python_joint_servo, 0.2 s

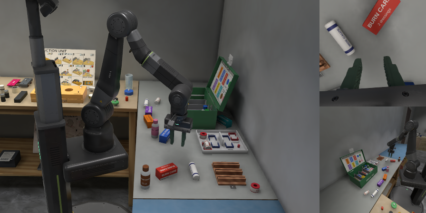R joints 42 24 100 7 57 -93, 326 -299 934, 7 7 -100, -73 68 0, 37. Torso joints 408. Base. Camera -279 -1318 1642, 41 81 -42, 90 -43 4
arm.servo_j([0.734, 0.411, 1.740, 0.116, 0.989, -1.615])
arm.gripper.move(0.037)
torso.move(0.408)
base.move(0.000, 0.000, 0.000)

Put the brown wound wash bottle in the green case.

arm.servo_j([0.842, 0.368, 1.778, 0.080, 0.994, -1.616])
